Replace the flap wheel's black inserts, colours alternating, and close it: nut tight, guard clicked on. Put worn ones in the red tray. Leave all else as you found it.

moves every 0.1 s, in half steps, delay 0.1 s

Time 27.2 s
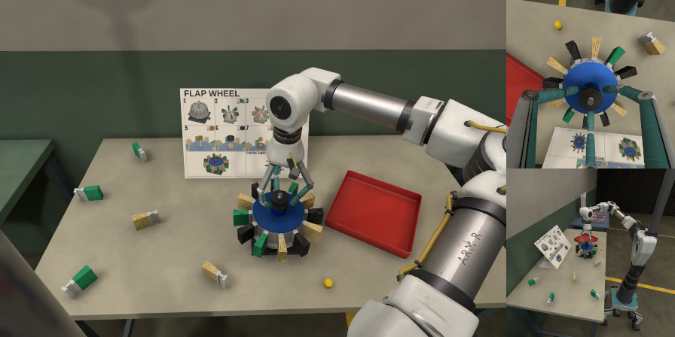C544 R521651379500600500407500537055t500466699i529517699m471517699e594575329

Rt500502500i498499500m502499500
Rt500504500i496498500m504498500
hold
Rt500504500i496497500m504498500
Rt500504500i497498500m499500500
Rt500499501i499499500m501500500
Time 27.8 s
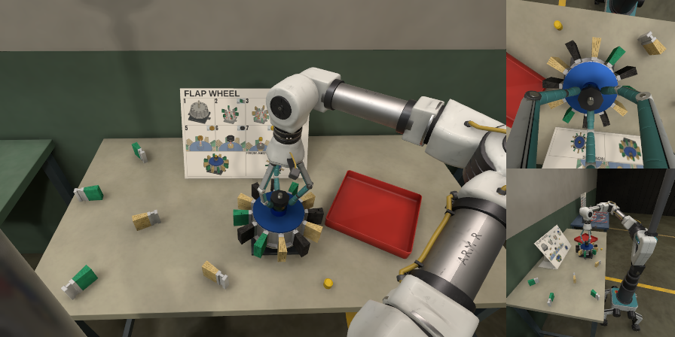C544 R521651379500600500407500537047t500470699i525515699m474515699e595575329

Rt500510498i485492496m515491496
Rt500521493i472484489m529483490
R498498498500492500500t500527491i466480485m535480486
R498496498500452500500t500522493i470482488m530482489
R498496498500404500500t500520494i473483490m528483490e504514502
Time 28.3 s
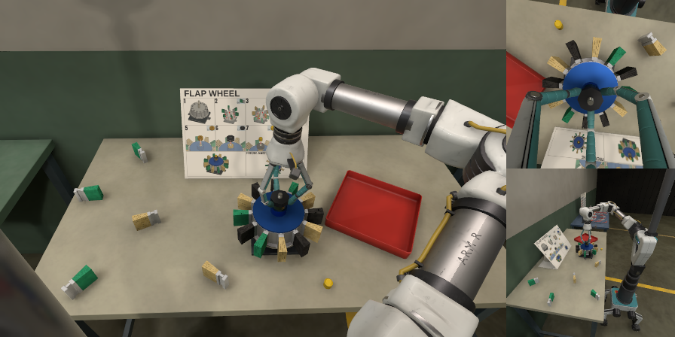C544 R521651379500600500406500533041t500474698i522514699m476514699e595575329

R498496498500372500500t500519494i475483490m527484490
R498496498500362500500t500518495i476483491m526485491
R498496498500360500500m525485491e506518502
R498496498500358500500t500518495
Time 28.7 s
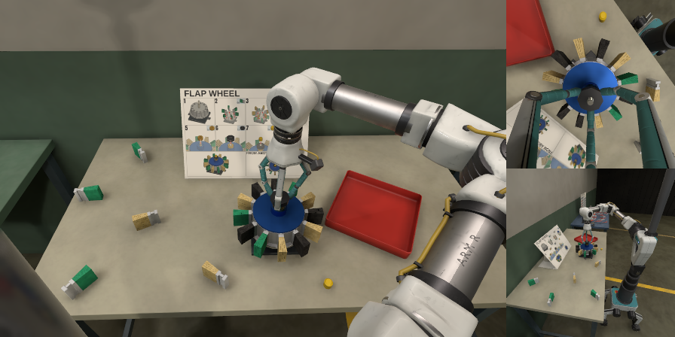C544 R521651379499600500409499458042t500473698i522514699m476514699e595578329

R498496498502358500500
R498496498502358500500e502512502
R498496498502358500500
R498496500500358500500
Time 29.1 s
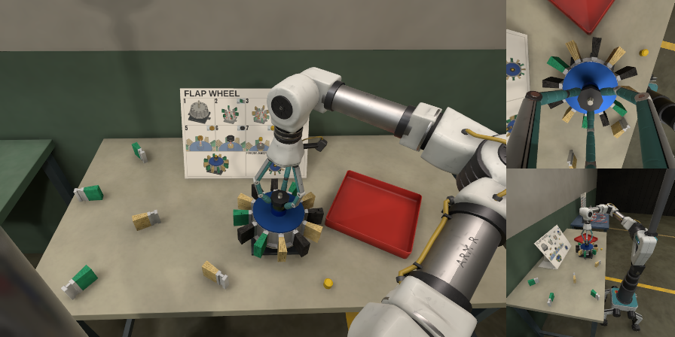C544 R521651379499600500475500403042t500473698i522514699m475514699e596581330

R498496500500358500500
R498496498502358500500e502514502
R496496498502356500500
R496496498502356500500i477483491m526486491
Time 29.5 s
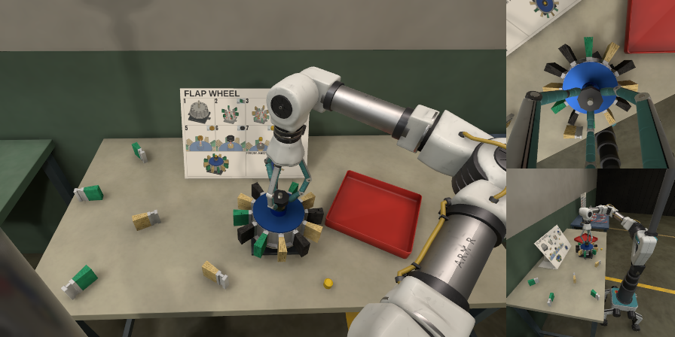C544 R521651379500600500559500419042t500473698i522514699m475514699e596583331

R496496498500358500500e504516502
R498496498500358500500
R498496498500358500500
R498496498500358500500e504514500
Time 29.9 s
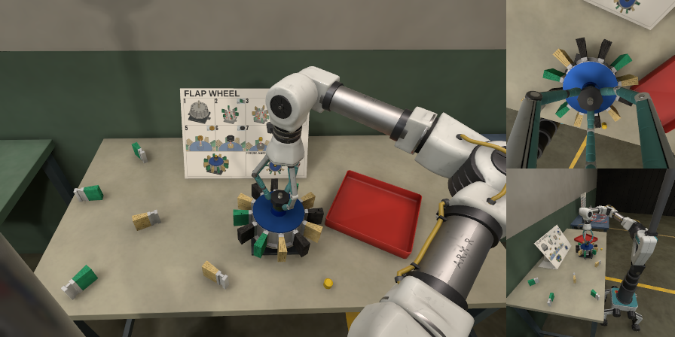C544 R521651379500600500600500495042t500473698i522514699m476514699e596585332

R498496498500358500500
R496496496500358500500e502510500
R496496496500358502500
R498496496500358502500
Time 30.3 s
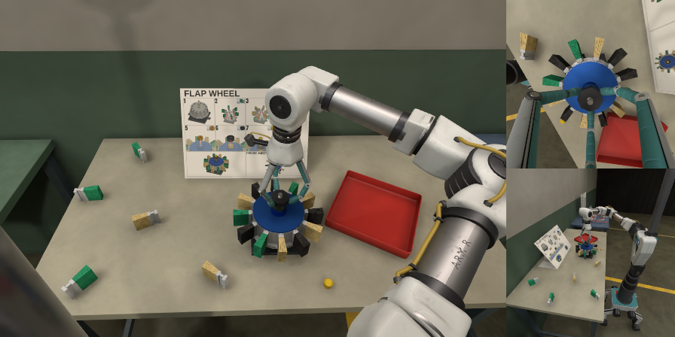C544 R521651379500600500567500574042t500473698i523513699m476514699e596588332

R498496496500358500500e504512500
R498496496500358500500
R498496496500358500500
R498496496500366500500i476483491m525484491e502508500
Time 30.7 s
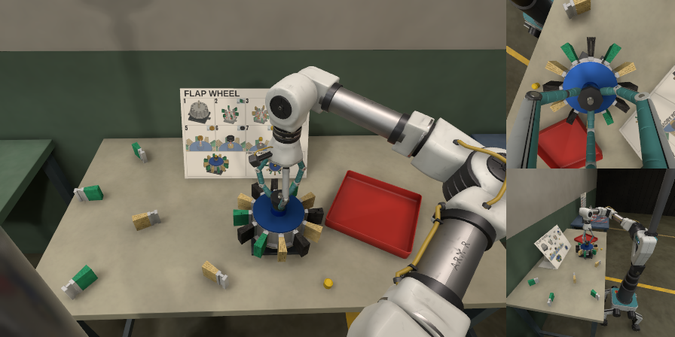C544 R521651379500600500484500599042t500473698i523513699m476515699e596589333

R498496498500406500500
hold
hold
hold
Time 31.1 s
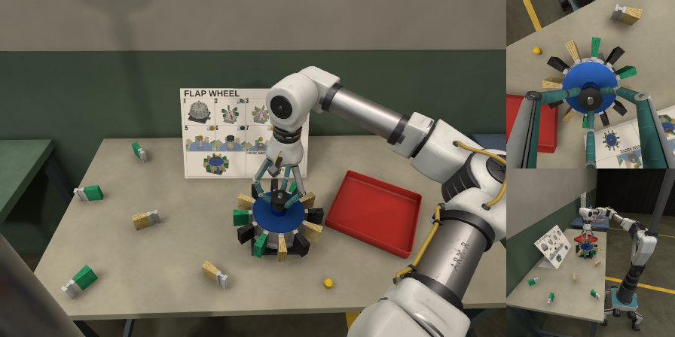C544 R521651379500600500438500578042t500473698i523513699m476514699e596590333

hold
R498496498500502498500t500514497i482487494m519488494
R498496498500514498500t500505499i494495498m507496498
R500496498500554500500t500499500i501500500m499500500
R500496496500596500500t500499500i501501500m499500500
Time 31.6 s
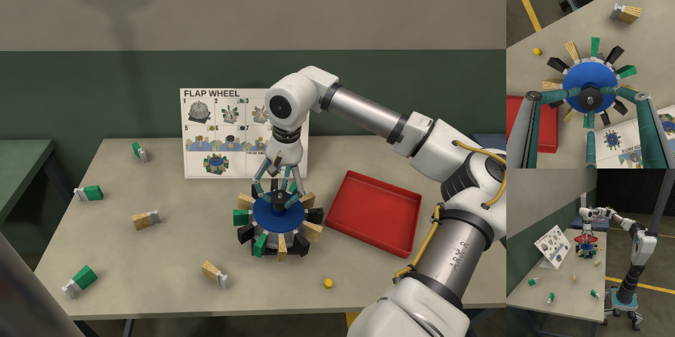C544 R521651379500600500442500581043t500472699i524513699m476515699e596590333

R498498496500626500500t500498500i501502500m498500500e504492496
R496498498500636500500t500498500m498500500
R496498498500638500500t500497500i501502500m497501500
R498498498500638500500t500499500m498501500e502492494
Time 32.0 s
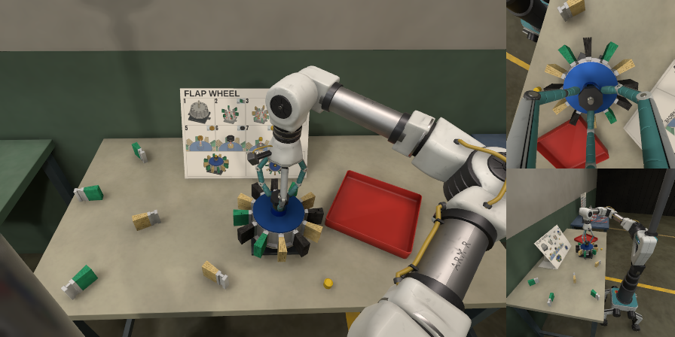C544 R521651379500600500514500599049t500469699i527515699m474515699e596589333

R500498498500638500500i502502500
R498496498500638500500t500499500i502501500m499501500
R498498498500640500500i502501500e502492494
R498498498500640498500
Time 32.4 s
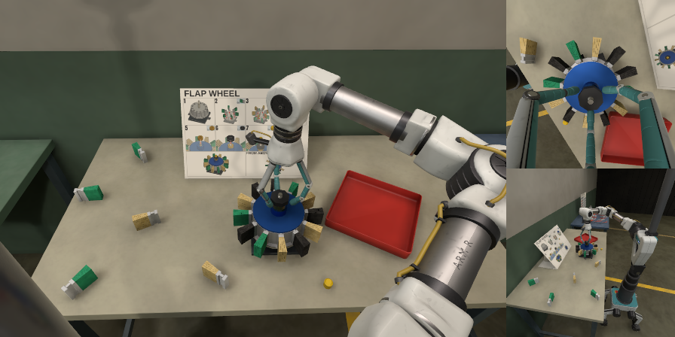C544 R521651379500600500584500554052t500468699i528517699m472516699e596587332

R498498498500638498500
R496496498500638500500t500499500e502490494
R496498498500638500500t500499501
R498496498500640500500
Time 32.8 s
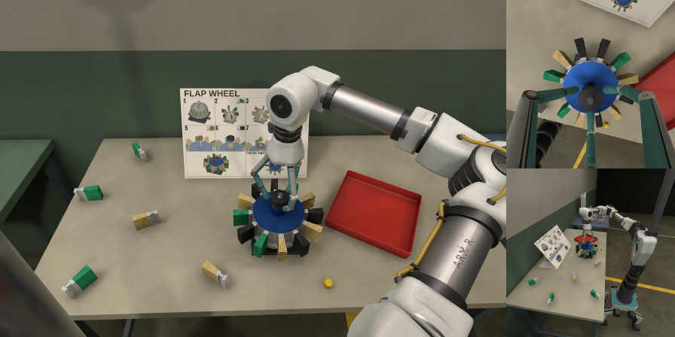C544 R521651379500600500598500481054t500467699i529517699m471517699e596585332

R498498498500638498500e505488492
R498498498500638498500
R498498498500638498500m499500501
R498496498500640500500e503486492
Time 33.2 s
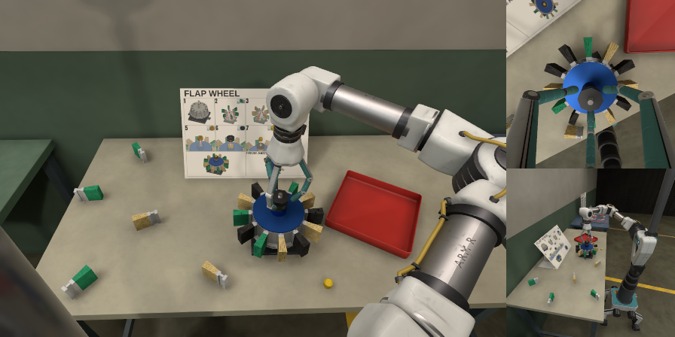C544 R521651379500600500549500413054t500466700i529517699m471517699e595583331

R498498498500640500500
R498496496500638500500
R496498496500638500500
R498498498500638498500e500486494
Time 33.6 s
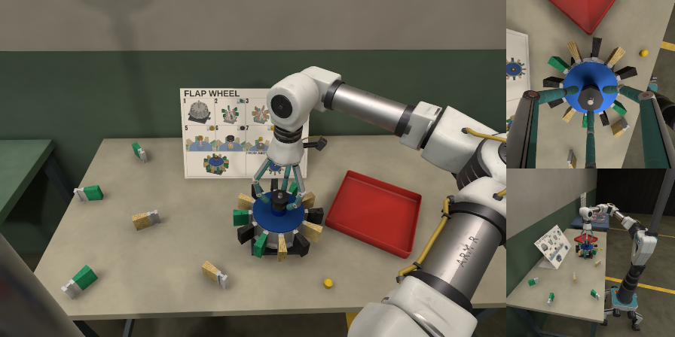C544 R521651379499600500455500411055t500466700i529517699m470517700e595580330

R498498498500640498500
R498496498500640500500
R498498498500638500500e501484492
R498498498500630500500
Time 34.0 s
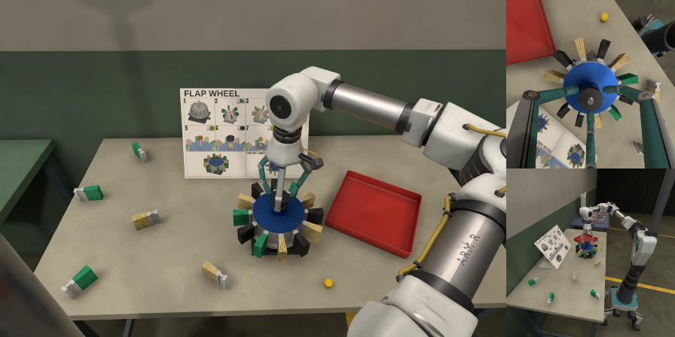C544 R521651379500600500403500477055t500466700i529517699m470517700e595578329

R498498498500590500500
R496496498500546500500
hold
hold
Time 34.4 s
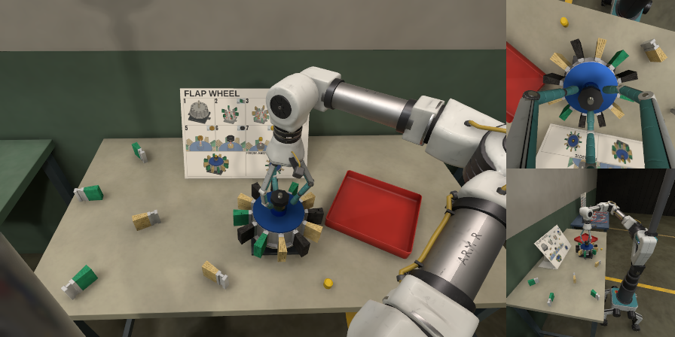C544 R521651379500600500404500528055t500466700i529517699m470517700e594575329

hold
R498498498t500503500i498499500m503498500
Rt500505500i496497500m505497500
Rt500505500m505497500
Rt500505500i496497500m504498500
Rt500503499i497498499m505497498
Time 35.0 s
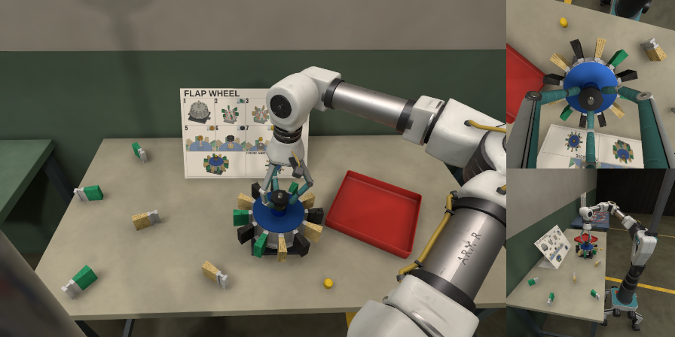C544 R521651379500600500404500528047t500471700i526515699m474515700e594575329

Rt500510497i487493496m515492495
R498498498500492500500t500517494i478487492m524486491
R498498498500450500500t500518495i478487493m524486492
R498496498500406500500i478486493m524485492
R498496498500374500500t500518495i477485492m526485491
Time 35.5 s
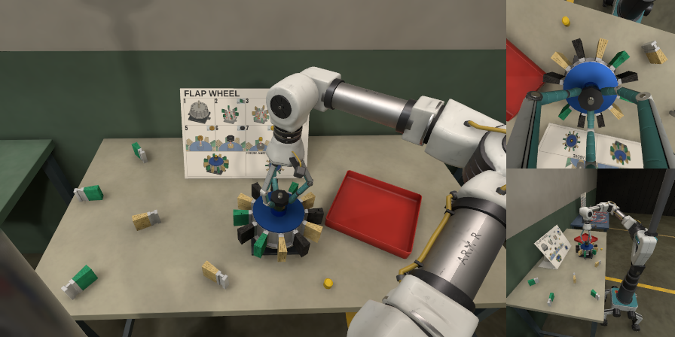C544 R521651379500600500403500524042t500473698i523514699m476514699e595576329

R498496498500364500500e506518502
R498496498502360500500m525485491
R498496498502360500500
R498496498502360500500e506516500
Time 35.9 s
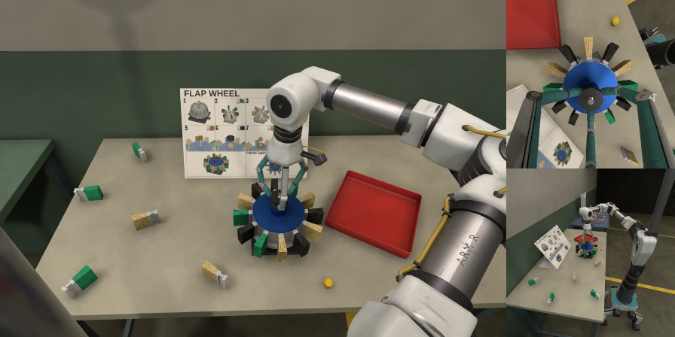C544 R521651379500600500419500442042t500474698i523515699m476514699e595579330

R498496498500360500500
R498496498500360500500t500517495i479484492
R498496498500360500500e506514500
R498496498502360500500
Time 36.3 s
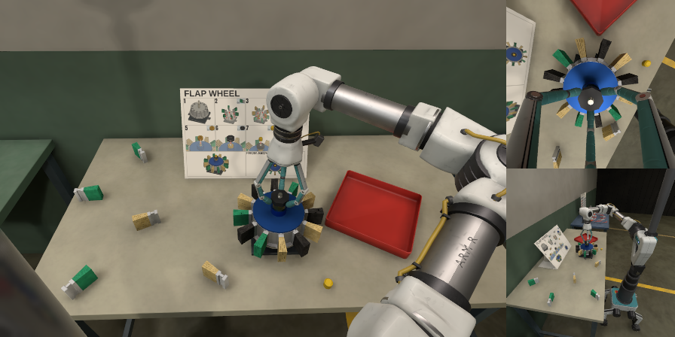C544 R521651379500600500493500400042t500474698i523515699m476514699e596582331

R498496498502360500500
R498496498500362500500
R498496498500362500500e504512500
R498496498500360500500t500519495i478484492m526485491
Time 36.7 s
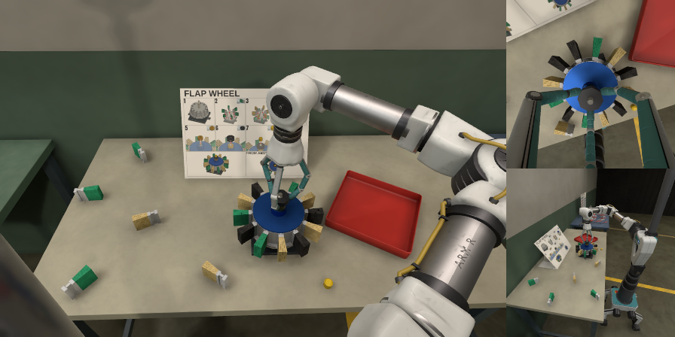C544 R521651379500600500572500430042t500473698i523514698m476514699e596584331

R498496498500360500500
R498496498500360500500i477484492e506516500
R498496498500360500500
R498496498500360500500i478484492e504512500
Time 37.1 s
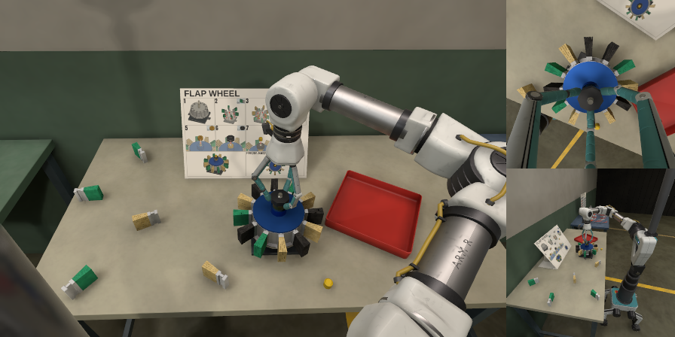C544 R521651379500600500599500510042t500473698i523514698m476514699e596586332

R496496498500360500500
R496496498500360502500t500519495m525486492e504508498
R498496498500360502500
R498496498500360500500
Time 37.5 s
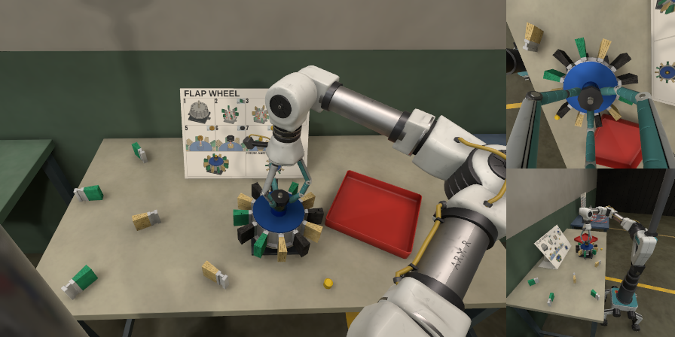C544 R521651379500600500565500576042t500473699i523514698m476514699e596588332

R498496498500360500500
R496496498500360500500t500518495i479485492m523486492e502514502
R498496496500368500500
R498496496500410500500
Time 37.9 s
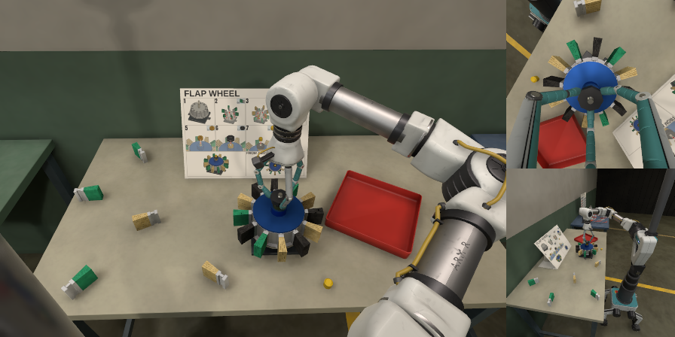C544 R521651379500600500472500596042t500473699i524513698m476514699e596590333

R498496496500456500500
R498496496500486500500
hold
hold
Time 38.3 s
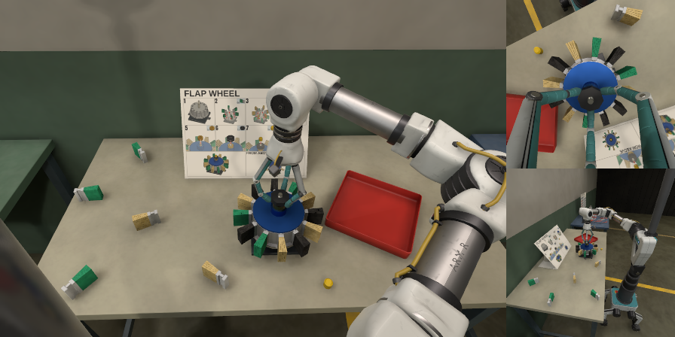C544 R521651379500600500437500578042t500473698i524514698m476514699e596591333

R498496498500504500500t500513497i484488495m517489495
R498496498500514500500t500504499i495496499m506496499
R498496498500550500500t500499500i500501500m499500500e502492496
R498498498500588498500t500499500i501501500m499500500
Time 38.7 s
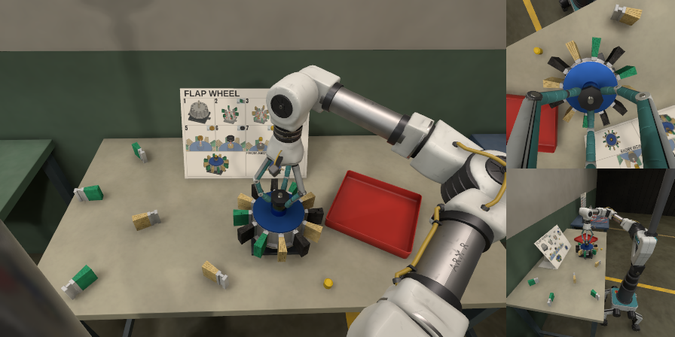C544 R521650379500600500438500578042t500473699i524513699m476514699e596591333

R496498498500616498500t500498500i501501500m498500500
R496498498500624500500t500498500i501501500m498500500
R498498498500626500500t500498500i502502500m497501500
R498498498500626500500
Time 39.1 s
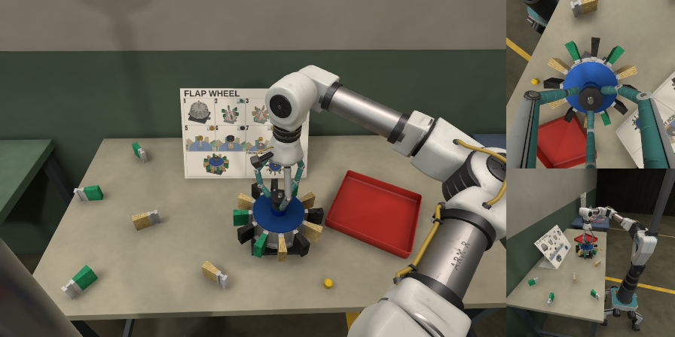C544 R521650379500600500497500600048t500470699i526515699m474515700e596589333

R498498496500628500500t500499500m498501500
R498496498500628500500t500498500i501500500m499501500e503482490
R498496498500626500500i501500500m499501500
R498496498500626498500t500498501
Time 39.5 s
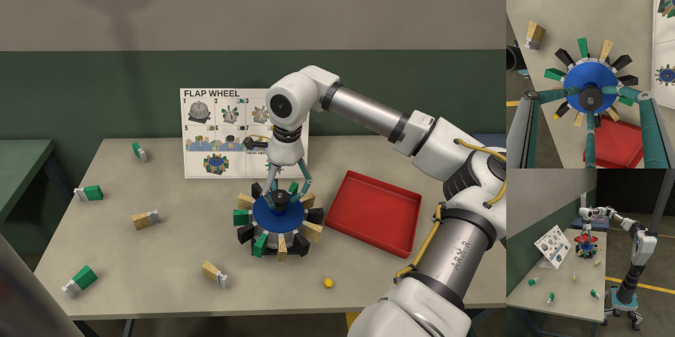C544 R521651379500600500562500578052t500468699i528516699m472516700e596588333

R498498498500626500500
R498498498500628500500e505490492
R498498498500628500500i501501501
R498498498500626498500
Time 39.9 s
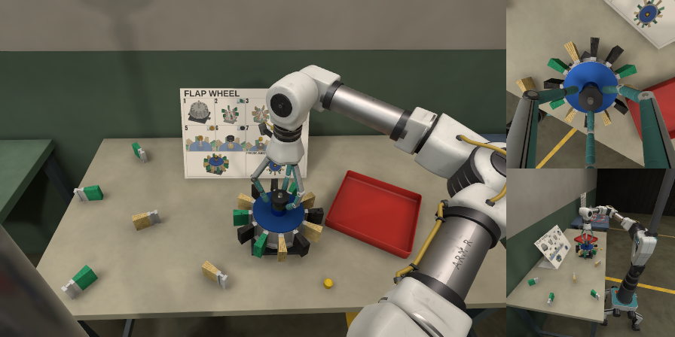C544 R521650379500600499599500511054t500466700i528516699m471517700e596586332

R498498498500626498500
R498498498500626500500e505490492
R498496496500628500500
R498496496500620500500
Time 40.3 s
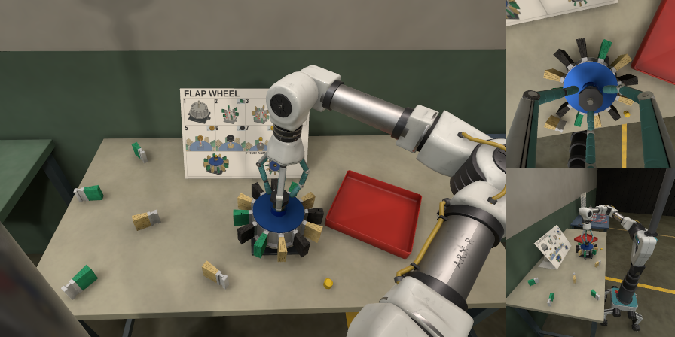C544 R521651379500600500571500429055t500466700i530517700m471517700e596584331

R496498498500582498500
R498500500500540498500
hold
hold
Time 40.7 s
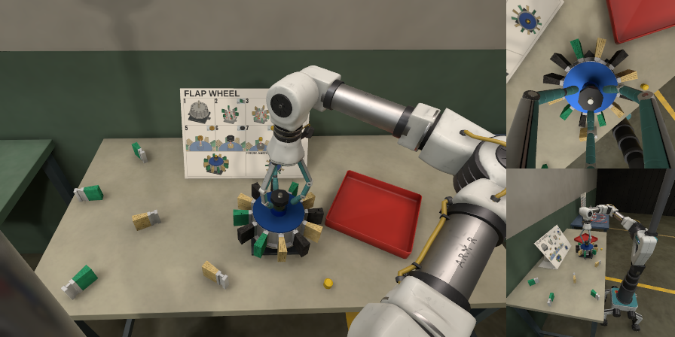C544 R521650379500600500523500403055t500466700i530517700m471517700e595582331

hold
Rt500503500i497498500m502498500
Rt500506500i495497500m504497500
Rm504497500
Rt500505500i496497500m505498500
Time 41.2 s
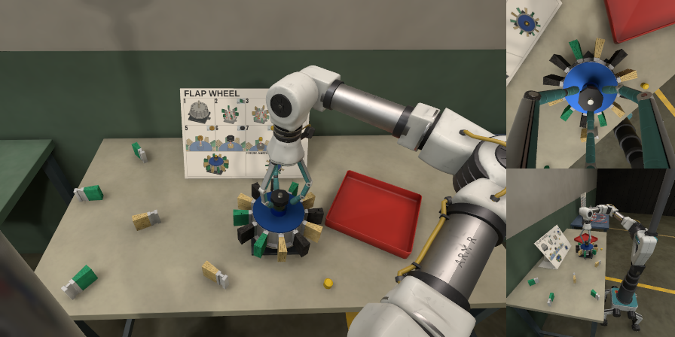C544 R521650379500600500522500402050t500469700i527516700m473515700e595582331

Rt500507498i492495497m508496498
Rt500515495i482490493m518490494
R498498496500492500500t500519494i477487492m523487492
R498496496500452500500t500517495i480489493m521488493
R498496496500406500500t500518495i478487492m523487492e504512500
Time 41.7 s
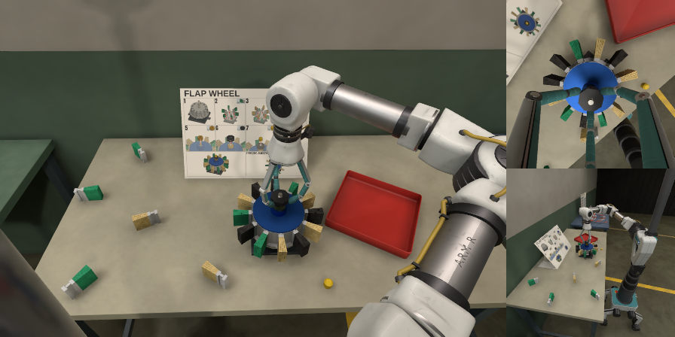C544 R521651379500600500523500403042t500472699i523514699m476514699e595582331

R498496496500376500500m524489492
R498494496500364502500e504514500
R498496496500360502500i478486492
R498496496500360500500e504512500
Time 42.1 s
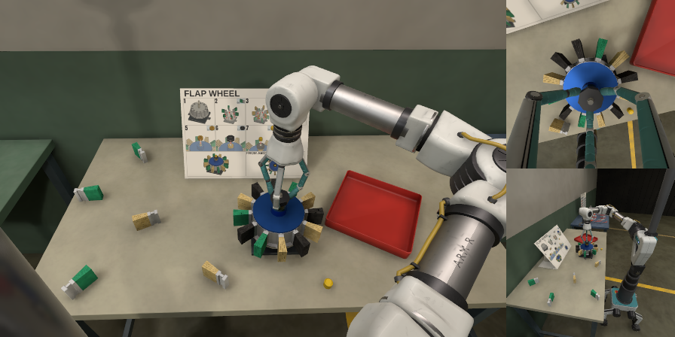C544 R521651379500600499578500438042t500472699i523514699m475512699e596584331

R498496496502360500500
R498494498502360500500
R498494498500360500500e504510500
R498496498500360500500
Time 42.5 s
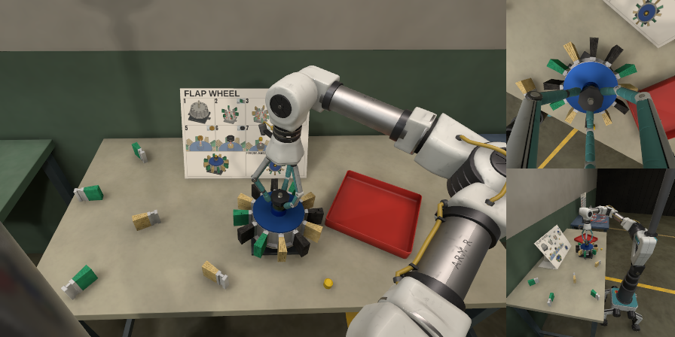C544 R521651379500600500598500520042t500472699i523514699m476513699e596586332

R498496498500360500500
R500496498500360500500i478485492m525489492
R500496498500360500500e504510498
R498496498500360500500
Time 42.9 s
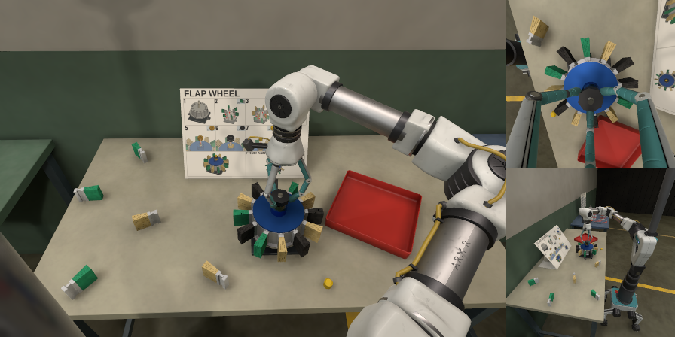C544 R521651379500600500547500588042t500472699i523513699m476513699e596589333

R498496498500360500500
R498494498500368500500
R498490498500408500500
R498488498e500498500
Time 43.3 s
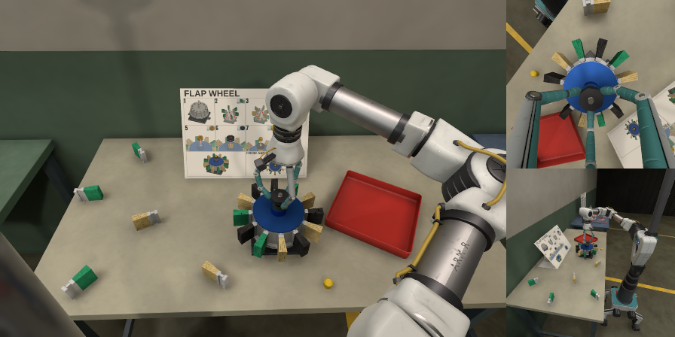C544 R521650379500600500473500596042t500473699i524513699m476514699e596590333

R496490498e502494496
hold
Ri477487492m523488492
R498496498500500500500
